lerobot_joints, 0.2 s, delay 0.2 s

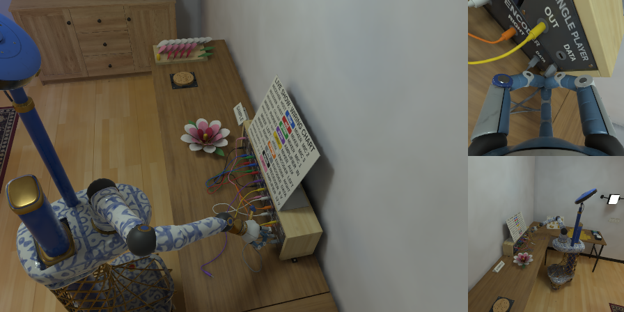R joints 87 70 67 103 59 -27 -53, 582 -376 131, 70 -24 -67, -2 -95 32, 0, tips 0 -10 133, 4 2 132, -8 5 133. Torso joints 590. Base. Camera 27 -902 1430, 38 56 -74, 86 -51 5
{"j1.pos": 87.2, "j2.pos": 70.0, "j3.pos": 66.6, "j4.pos": 102.7, "j5.pos": 59.1, "j6.pos": -27.1, "j7.pos": -53.1, "grip.pos": 0, "thumb_x.pos": 0.0, "thumb_y.pos": -10.3, "thumb_z.pos": 133.1, "index_x.pos": 4.3, "index_y.pos": 1.7, "index_z.pos": 131.7, "middle_x.pos": -7.9, "middle_y.pos": 4.7, "middle_z.pos": 133.5, "t1.pos": 590.1, "forward.pos": 0.0, "left.pos": 0.0, "turn_left.pos": 0.0}

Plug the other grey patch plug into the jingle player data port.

{"j1.pos": 86.6, "j2.pos": 70.5, "j3.pos": 66.7, "j4.pos": 102.2, "j5.pos": 58.6, "j6.pos": -27.6, "j7.pos": -52.8, "grip.pos": 0, "thumb_x.pos": 0.0, "thumb_y.pos": -2.3, "thumb_z.pos": 127.1, "index_x.pos": -4.7, "index_y.pos": -3.3, "index_z.pos": 124.7, "middle_x.pos": 3.1, "middle_y.pos": -1.3, "middle_z.pos": 124.5, "t1.pos": 590.6, "forward.pos": 0.2, "left.pos": -0.1, "turn_left.pos": 0.0}
